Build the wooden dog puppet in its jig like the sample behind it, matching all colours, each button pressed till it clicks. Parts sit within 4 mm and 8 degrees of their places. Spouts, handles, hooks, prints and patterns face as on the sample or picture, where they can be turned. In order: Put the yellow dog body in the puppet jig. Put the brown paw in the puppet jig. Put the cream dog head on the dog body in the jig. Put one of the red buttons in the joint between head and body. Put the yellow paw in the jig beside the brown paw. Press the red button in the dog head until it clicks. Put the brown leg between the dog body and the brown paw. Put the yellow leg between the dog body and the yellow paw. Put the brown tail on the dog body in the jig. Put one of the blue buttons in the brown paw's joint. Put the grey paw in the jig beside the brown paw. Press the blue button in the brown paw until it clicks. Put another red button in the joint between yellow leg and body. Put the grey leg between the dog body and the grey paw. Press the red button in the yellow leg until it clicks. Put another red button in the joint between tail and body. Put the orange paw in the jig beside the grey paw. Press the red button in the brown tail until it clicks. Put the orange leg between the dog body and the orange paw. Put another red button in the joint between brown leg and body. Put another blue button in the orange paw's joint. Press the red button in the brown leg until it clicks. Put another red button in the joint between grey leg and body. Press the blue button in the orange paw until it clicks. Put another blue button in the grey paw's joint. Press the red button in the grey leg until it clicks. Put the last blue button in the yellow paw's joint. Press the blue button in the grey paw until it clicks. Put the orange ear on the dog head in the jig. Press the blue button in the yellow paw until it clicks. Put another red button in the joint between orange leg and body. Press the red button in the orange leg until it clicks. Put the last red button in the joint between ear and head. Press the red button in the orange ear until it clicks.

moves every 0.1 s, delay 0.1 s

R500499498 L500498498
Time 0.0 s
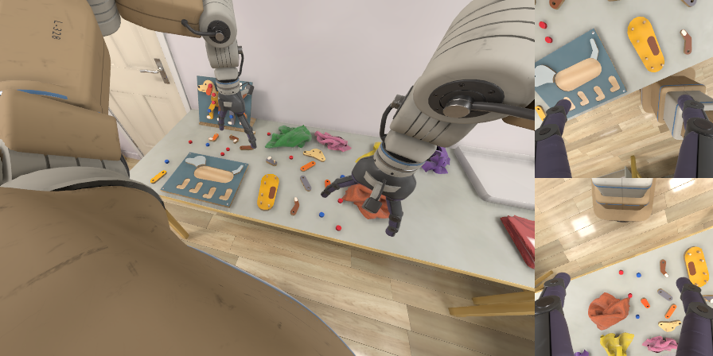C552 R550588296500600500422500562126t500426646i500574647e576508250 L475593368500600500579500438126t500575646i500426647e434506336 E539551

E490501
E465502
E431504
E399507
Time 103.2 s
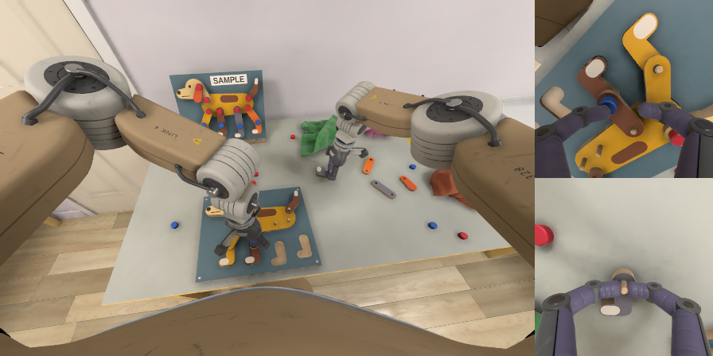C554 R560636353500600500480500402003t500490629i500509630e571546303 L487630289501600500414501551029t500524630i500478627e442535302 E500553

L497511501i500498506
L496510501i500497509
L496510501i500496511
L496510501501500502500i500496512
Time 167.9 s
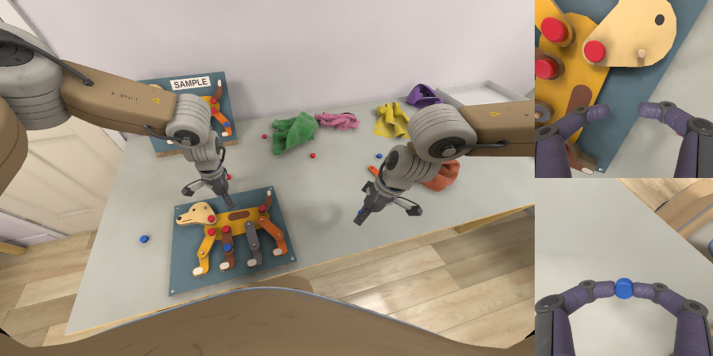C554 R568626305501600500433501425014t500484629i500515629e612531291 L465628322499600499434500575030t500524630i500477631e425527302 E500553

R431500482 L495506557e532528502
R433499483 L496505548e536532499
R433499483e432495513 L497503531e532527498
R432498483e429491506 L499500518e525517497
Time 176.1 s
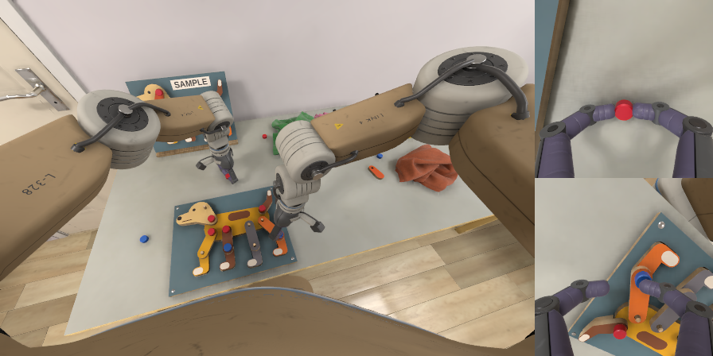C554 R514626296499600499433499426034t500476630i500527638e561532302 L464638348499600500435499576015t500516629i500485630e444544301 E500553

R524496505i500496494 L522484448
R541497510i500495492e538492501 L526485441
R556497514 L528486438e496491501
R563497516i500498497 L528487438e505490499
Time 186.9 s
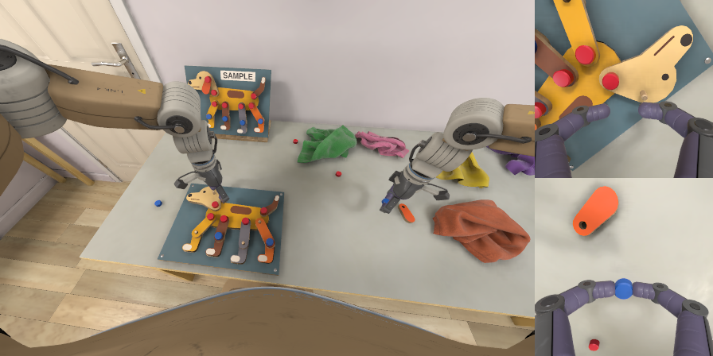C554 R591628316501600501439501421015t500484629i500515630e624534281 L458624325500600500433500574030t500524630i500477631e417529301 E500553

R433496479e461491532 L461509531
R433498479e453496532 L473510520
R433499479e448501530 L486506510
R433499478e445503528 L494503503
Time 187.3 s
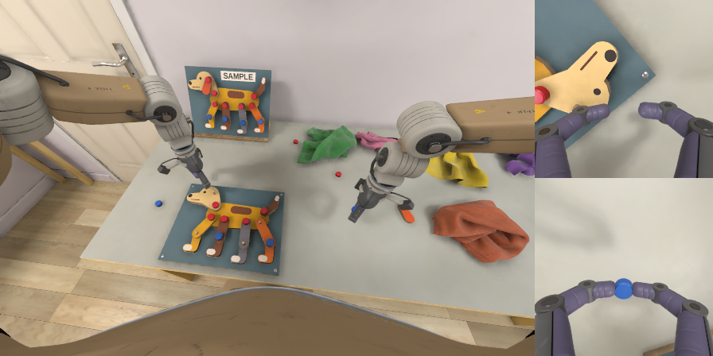C554 R564626308501600501439501421015t500484629i500515630e609532293 L443628338500600500432500573030t500524630i500477631e413532300 E500553

R433499478e438496523
R435499479e435496516
R435499480e434499510
R440499481e442503505
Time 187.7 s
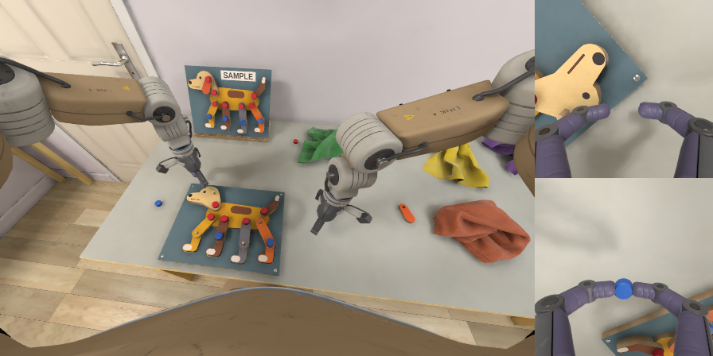C554 R537626299501600500439501421015t500484629i500515630e583531302 L441629339500600500432500573030t500524630i500477631e413532300 E500553

R447499482 L501499498
R464499488
R480499493
hold
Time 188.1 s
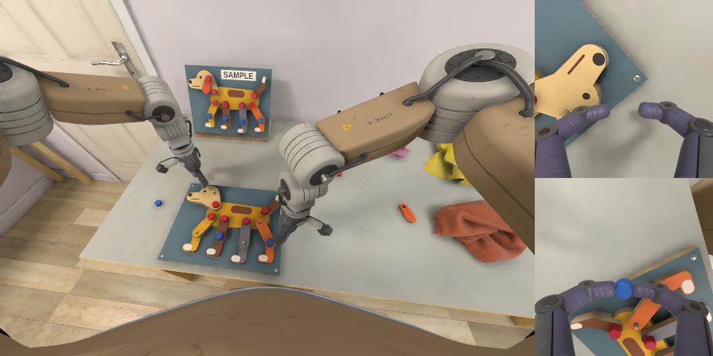C554 R516625293501600500439500421015t500484629i500515630e562532302 L442628339500600500432500573030t500524630i500477631e413532300 E500553

hold
R501499499
hold
hold
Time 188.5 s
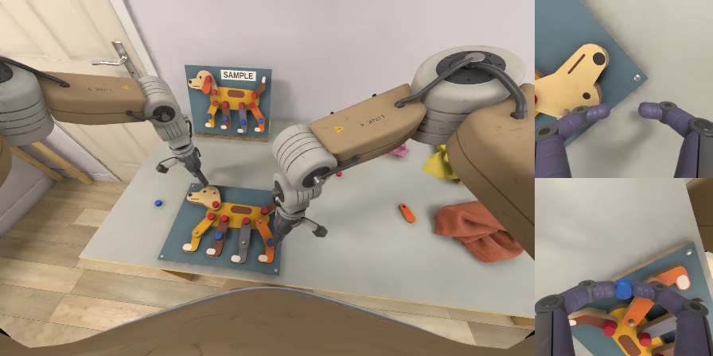C554 R514625292500600500439500421015t500484629i500515630e560532302 L442628339500600500432500573030t500524630i500477631e413532300 E500553

hold
R502499499
R504499500 L502498499
hold
hold
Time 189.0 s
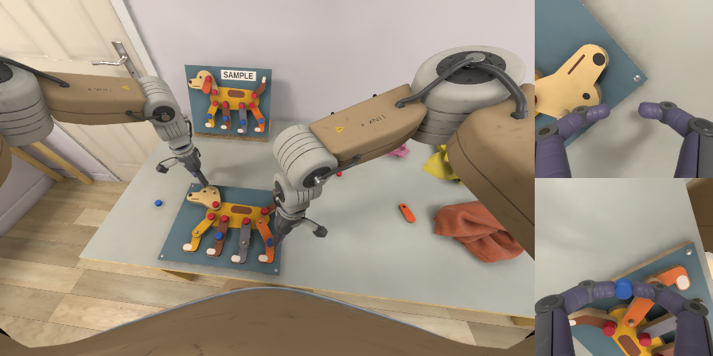C554 R515625292500600500439500421015t500484629i500515630e561532302 L442628339500600500432500573030t500524630i500477631e413532300 E500553

hold
B500501501
B497508508
B493521519
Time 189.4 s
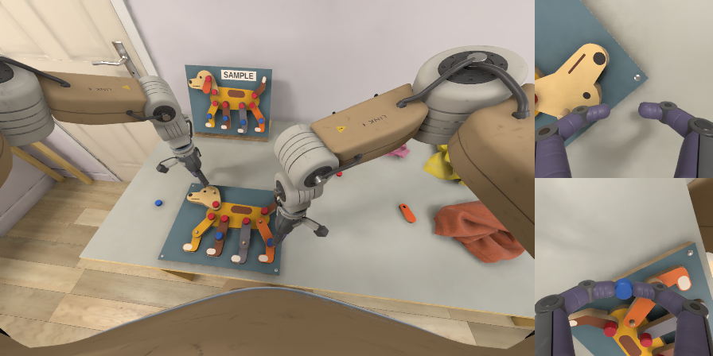C554 R515625292500600500439500421015t500484629i500515630e561532302 L442628339500600500432500573030t500524630i500477631e413532300 E500553

B488535529
B485542535
B485541535
B489533529
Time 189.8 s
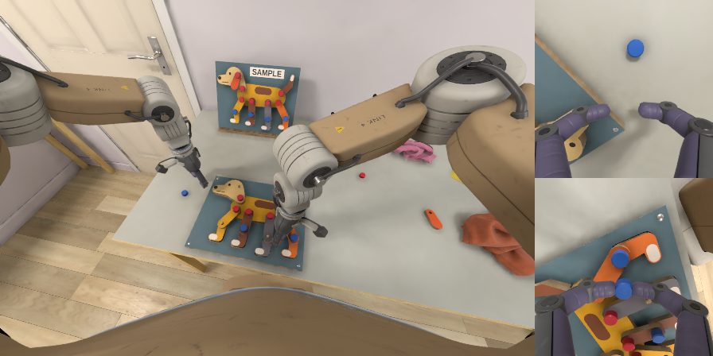C554 R515625292501600500439500421015t500484629i500515630e564532302 L442628339500600500432500573030t500524630i500477631e416532302 E500553

L505498499 B493520518
hold
hold
hold
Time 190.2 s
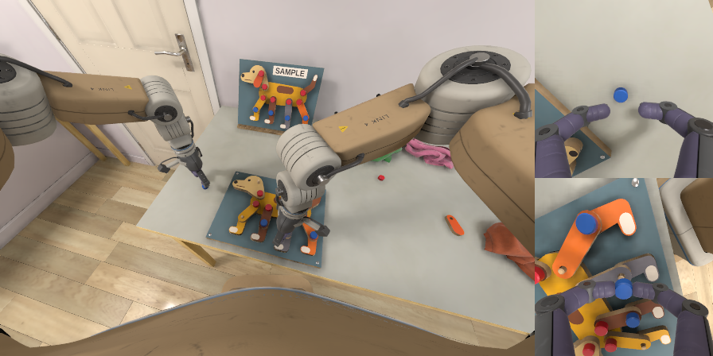C554 R516625293500600500439500421015t500484629i500515630e562532303 L443628339500600500432500573030t500524630i500477631e415532300 E500553

Rt500512494i500480487
L497499498500499500500
hold
hold
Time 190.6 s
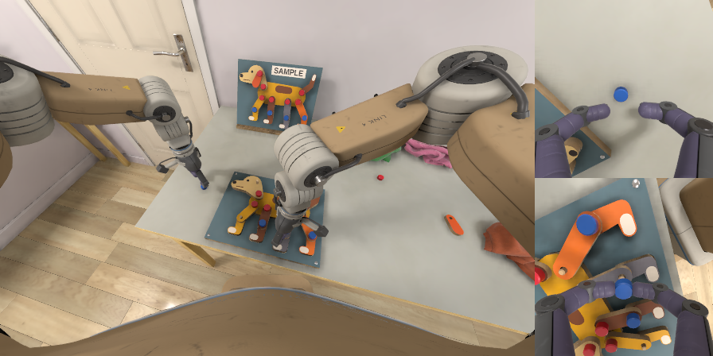C554 R515625292500600500439500421015t500484629i500515630e561532302 L442628339500600500431500572030t500524630i500477631e414532300 E500553

hold
R501500500 L501500498500499500500
R501502501 L502503498
R501505500 L503511497500498500500
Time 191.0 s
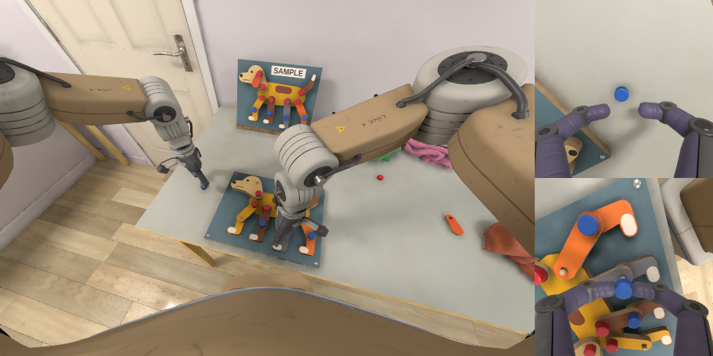C554 R515626293500600500439500421015t500484629i500515630e561532302 L442629338500600500430500572030t500524630i500477631e413532300 E500553

R501508500 L503517497500497500500
R501507499 L502520498
R501504499 L501519498
L501514498
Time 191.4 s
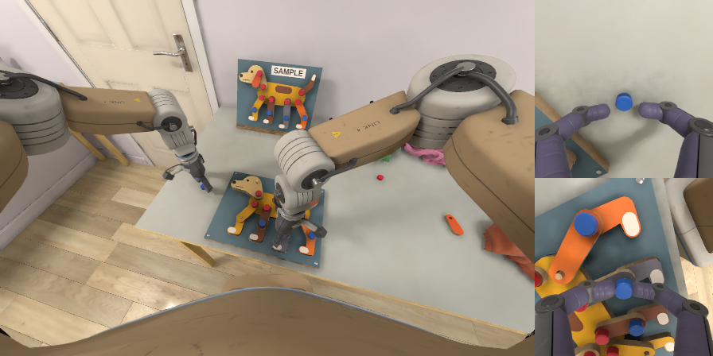C554 R515629293500600500439500421015t500484629i500515630e561534302 L443636338500600500429500570030t500524630i500477631e415537301 E500553

L501507499
hold
hold
Lt500496501i500505501
R500500499 Lt500489501i500511501
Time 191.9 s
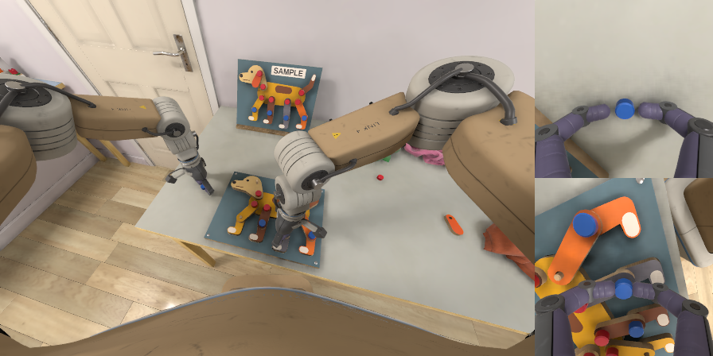C554 R515629293500600500439500421015t500484629i500515630e561535303 L443639338500600500429500570030t500524630i500477630e416540301 E500553

R499501499 L499499498
R499501499 Li500505500
R500501499 Lt500502498i500504497
R501502499 Lt500497495i500513492
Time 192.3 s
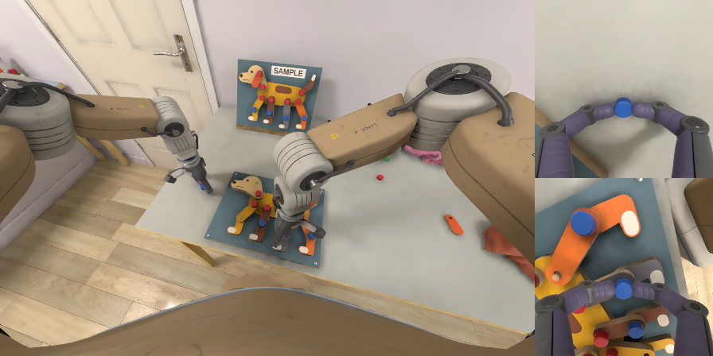C554 R515630293500600500439500421015t500484629i500515630e560535303 L443639338500600500429500570016t500516631i500483632e415539301 E500553

R501502499 Lt500492492i500520487
R501502499 Lt500489493i500519488
R501501499 Lt500487494i500520489
hold
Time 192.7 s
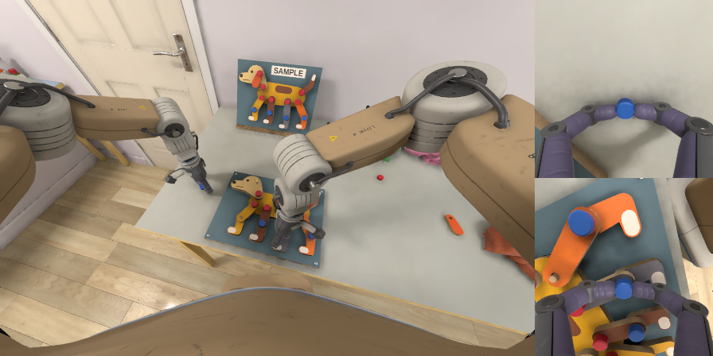C554 R515631293500600500439500421015t500484629i500515630e560536302 L443639338500600500429500570016t500518628i500486629e415540301 E500553

hold
Lt500487493i500520488
hold
Rt500509496i500484491
Rt500503499i500494498
R501499499t500499500i500501500
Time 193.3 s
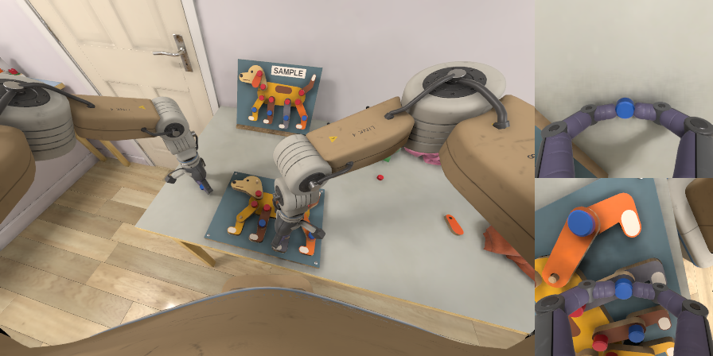C554 R515631293500600500439500421015t500484629i500515630e560536303 L443639338500600500429500570015t500518629i500486630e415540301 E500553

R501498499t500497500i500503500
Rt500495501i500505500
R500498499t500493501i500507500
R500497499t500495500
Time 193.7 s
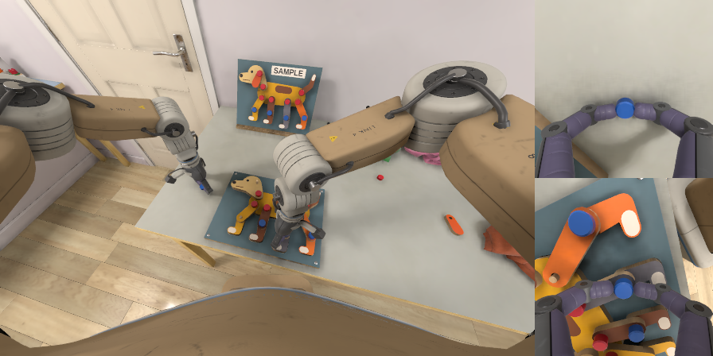C554 R515631293500600500439500421023t500479630i500519630e560536303 L443639338500600500429500570015t500518629i500486630e415540301 E500553

R501492500t500498500i500503501
R502488501
R506488505
R508492509
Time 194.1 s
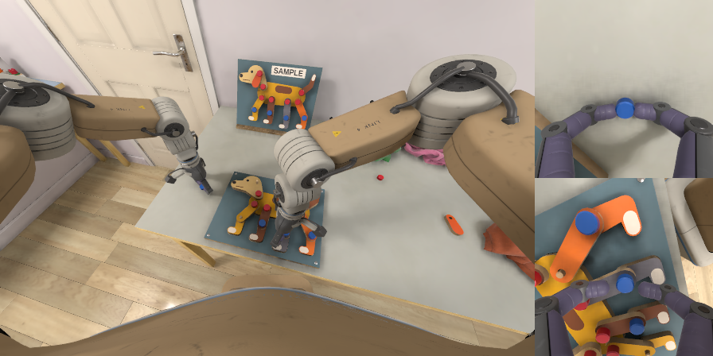C554 R515628294500600500439500421031t500476630i500523631e561534303 L443639338500600500429500570015t500518629i500486630e415539301 E500553

R509498510
R507502507
R504507503
R501510500
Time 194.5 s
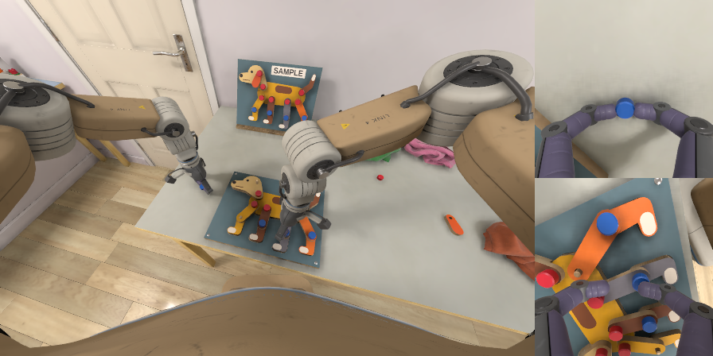C554 R518628297500600500439500421031t500476630i500523631e564533303 L443639338500600500429500570015t500518629i500486630e415539301 E500553

R501511499
R502513500 L501499499
R503512501i500503506
R503511501i500504508
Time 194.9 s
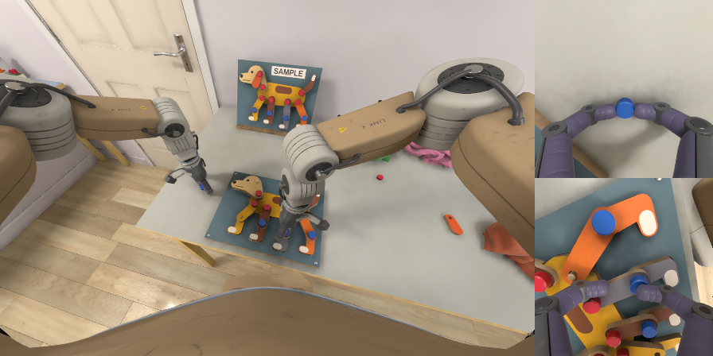C554 R517630297499600499440499420028t500476630i500521624e565535304 L443639338500600500429500570015t500518629i500486630e416540302 E500553

Ri500505510
Ri500505511
Ri500506513
Ri500507514
Ri500508515
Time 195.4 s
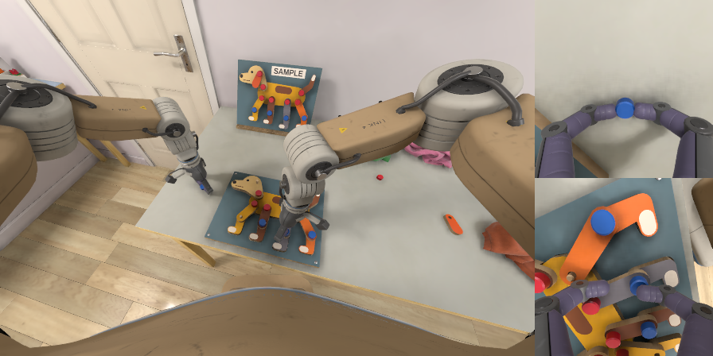C554 R517630298499600498440498420028t500476630i500521624e565536304 L443639338500600500429500570015t500518629i500486630e416540302 E500553

R504508502i500509515 L501497499
R505501502 L503491498
R505494502i500509513 L507481494i500521487
R504490501 L518468484
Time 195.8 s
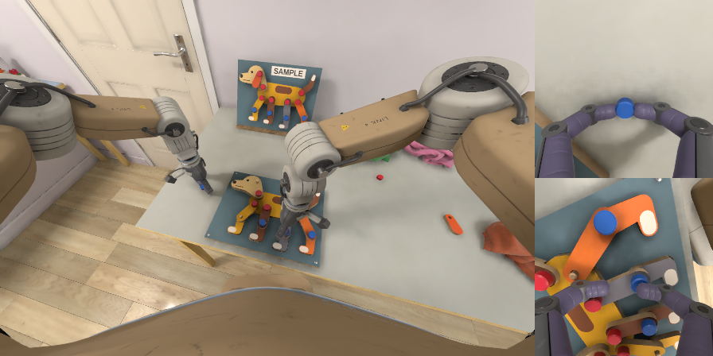C554 R518629298499600498440498420029t500476630i500522629e566535304 L443638338500600500429500570015t500517629i500486630e416539302 E500553

R504490499502501499500 L530463473
R506493498i500505502 L542472463
R514496499501503499500i500497495 L548486456e521493503
R530498500500507499500i500495492 L551495454e529499505
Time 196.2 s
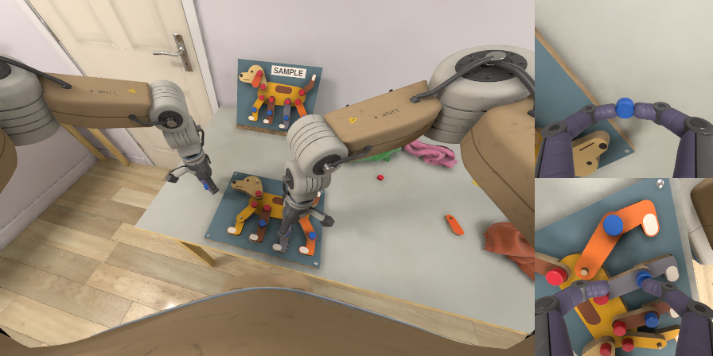C554 R519625298500600500439500421036t500476630i500529639e567532303 L454626328500600501429499570015t500517629i500486630e415531300 E500553

R547499502500510500500i500495493e544496498 L551498455e534502505
R558499502500512500500 L546500460
R563498502500513500500 L538499465
R565499502500514500500 L526499476
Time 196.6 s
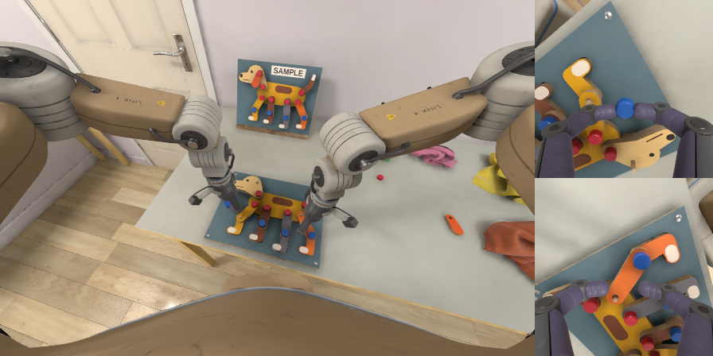C554 R536625299500600500429500429031t500476630i500524631e582531302 L474626311499600500429499570015t500517629i500486630e427532302 E500553

R564499503500514500500 L513499487e513496500
R563499502500513499500 L504499495e505496500
R563499502500513499500
R563499502500514499500
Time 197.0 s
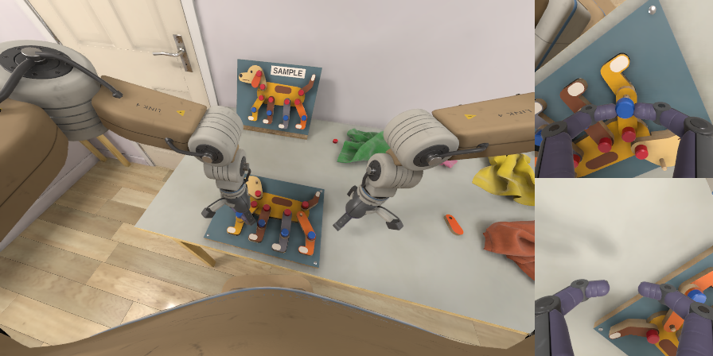C554 R562625301499600500417500444031t500476630i500523631e608531293 L481626305500600500429500570015t500517629i500486630e434531302 E500553

R563499503500514500500
R564500503500514500500e538502458
R563502502500514499500e531502461
R562503502500514499500e525504464
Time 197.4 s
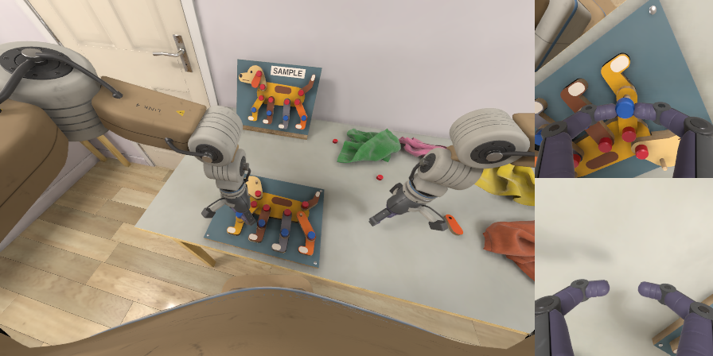C554 R589625302499600500408499462031t500476630i500523631e628532275 L481626305500600500429500570015t500517629i500486630e433531303 E500553

R563504503501513499500e520506467
R565504503500514499500
R564504503500514499500
R563504503500514499500
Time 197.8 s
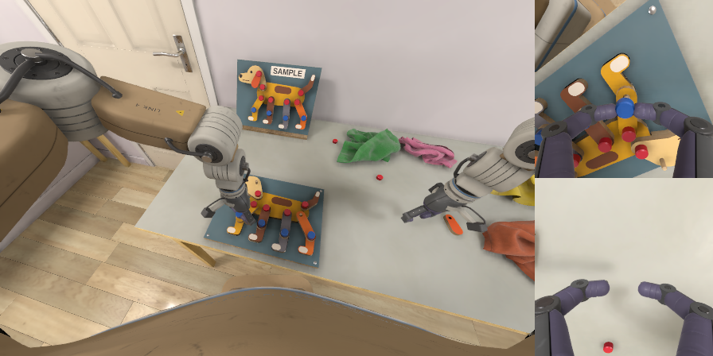C554 R615628304499600500402499480031t500476630i500523631e637534261 L481626305500600500429500570015t500517629i500486630e433531303 E500553

R561504503501513498500
R557503503501512498500
R547503502500510499500
R530501502500507499500
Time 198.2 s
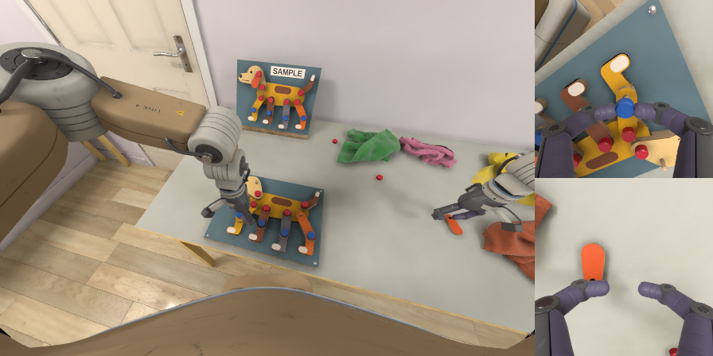C554 R640630305499600500400499499031t500476630i500523631e639536257 L480626305500600500429500570015t500517629i500486630e433532303 E500553

R515500501
hold
hold
hold
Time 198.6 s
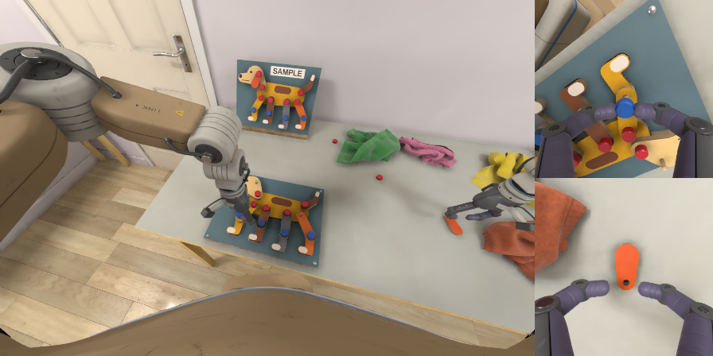C554 R649631306499600500400499505031t500476630i500523631e638537258 L480626305500600500429500570015t500517629i500486630e433532303 E500553

R499498500
hold
L498499499
hold
